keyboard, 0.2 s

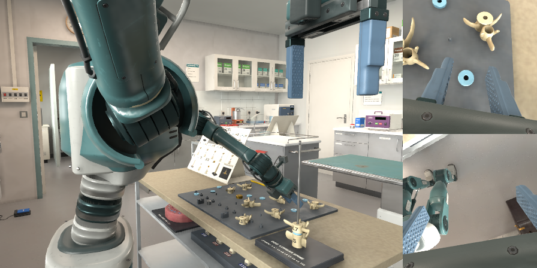R 155 -22 354, 0 100 0, 31 0 -95, 110. L 326 340 966, 64 71 29, 41 0 -91, 42. Base. Camera 1233, 0 10 100, 100 1 0

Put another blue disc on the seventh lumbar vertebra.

L> a1
